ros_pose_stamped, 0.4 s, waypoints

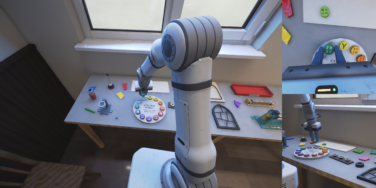R 521 219 837, 21 5 -98, 25 -97 1, 31. Camera 0 161 1442, 64 9 -76, 14 -99 0
pose: {position: {x: 0.5212, y: 0.2190, z: 0.8371}, orientation: {x: -0.986, y: -0.128, z: -0.108, w: 0.010}}
gripper: {position: 0.0308}

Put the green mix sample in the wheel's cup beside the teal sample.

pose: {position: {x: 0.4836, y: 0.2420, z: 0.8111}, orientation: {x: -0.984, y: -0.140, z: -0.105, w: 0.015}}
gripper: {position: 0.0277}
